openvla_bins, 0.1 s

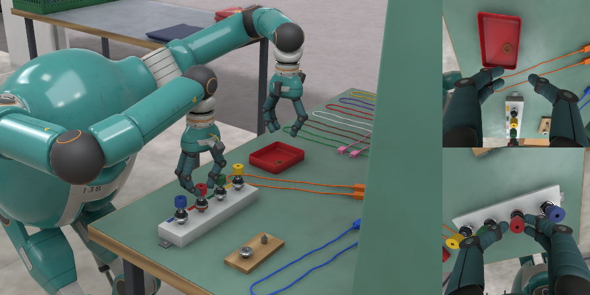R -42 82 1255, 1 90 43, -82 25 -52, 24, tips 0 -21 145, 12 20 146, -12 21 147. L 160 -49 1465, 0 91 42, 76 27 -59, 40, tips 0 29 145, 12 -28 146, -12 -28 146. Base. Camera 704, 0 -91 -42

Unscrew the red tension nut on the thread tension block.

128 128 128 128 138 133 55 128 128 128 128 128 128 128 128 128 128 128 128 128 128 128 81 128 128 128 128 128 128 128 128 128 128 128 128
